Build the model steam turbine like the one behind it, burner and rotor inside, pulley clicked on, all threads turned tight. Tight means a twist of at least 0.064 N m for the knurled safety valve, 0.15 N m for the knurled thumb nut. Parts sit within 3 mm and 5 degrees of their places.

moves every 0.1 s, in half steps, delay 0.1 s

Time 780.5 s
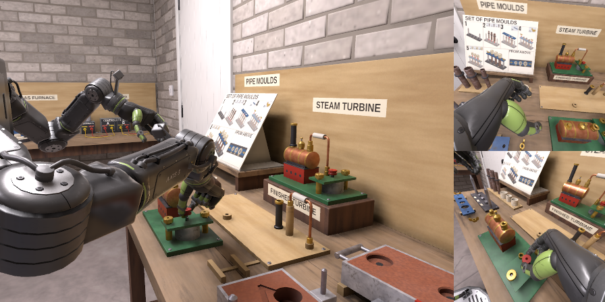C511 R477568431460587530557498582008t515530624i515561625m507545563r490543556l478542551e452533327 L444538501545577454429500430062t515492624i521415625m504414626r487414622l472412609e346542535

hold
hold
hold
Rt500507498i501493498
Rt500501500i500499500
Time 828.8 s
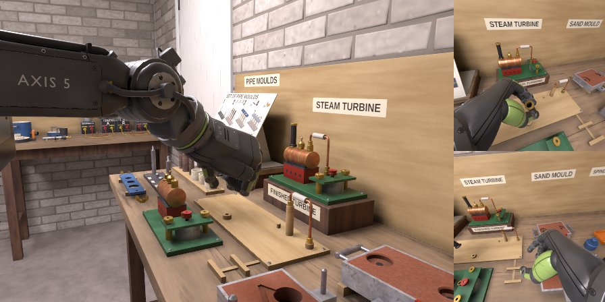C511 R500537377496577564600498509021t515522625i515572626m506543574r490540566l479539560e421497293 L489542459523580444407501463008t516466624i524444625m506441626r490457556l478458551e395513527

L401482539500524500500
L405486537500520502500
L413490534500516502500
L426496529498514500500
L439502525498512500500
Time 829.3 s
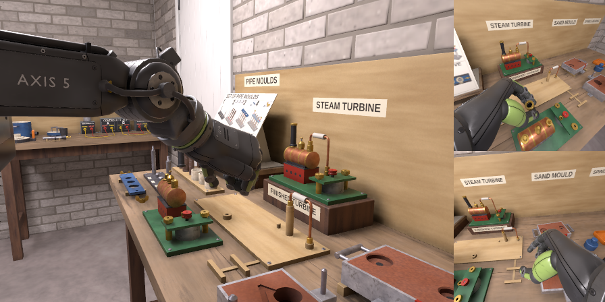C511 R500537378496577564600498509021t515522625i515572626m506543574r490540566l479539560e421497293 L467539468514580442403500477008t516466624i524444625m506441626r490457556l478458551e377511538

L453510519
L466516512500504500500
L481516506
L494512503500502502500
L498506500
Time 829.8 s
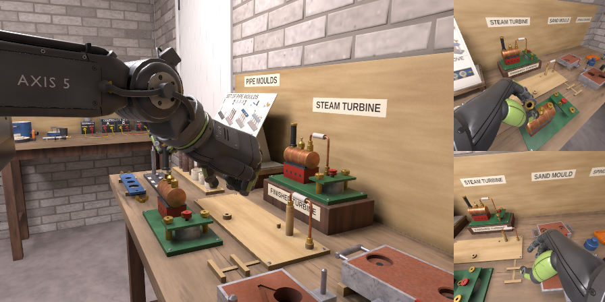C511 R500537378496577564600498509021t515522625i515572626m506543574r490540566l479539560e421498293 L458543472511580440402500482008t516466624i524444625m506441626r490457556l478458551e366513542

L498502500
hold
hold
Lt500487495
hold
hold
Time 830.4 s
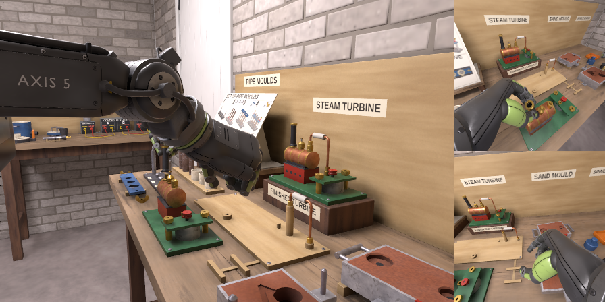C511 R500537378496577564600498509021t515522625i515572626m506543574r490540566l479539560e421498293 L458544471510580440402500483008t516466624i524444625m506441626r490457556l478458551e366513542

hold
L500498502e502490500
Le504494498
hold
hold
